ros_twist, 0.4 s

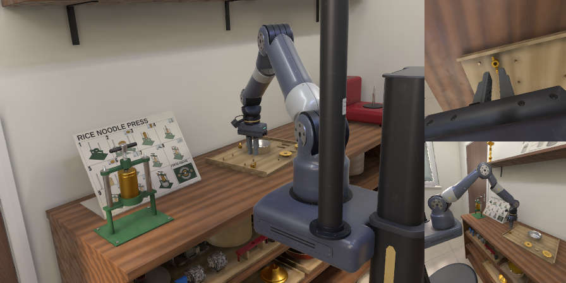R 537 -269 83, 0 0 -100, 99 16 0, 16. Base. Camera -471 857 597, 71 -64 -29, -68 -73 -7

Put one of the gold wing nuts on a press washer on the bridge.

twist: {linear: {x: 0.003, y: 0.001, z: -0.094}, angular: {x: 0.00, y: 0.00, z: -0.01}}
gripper: {position: 0.016}
cmd_vel: {linear: {x: 0.000, y: 0.000}, angular: {z: 0.000}}
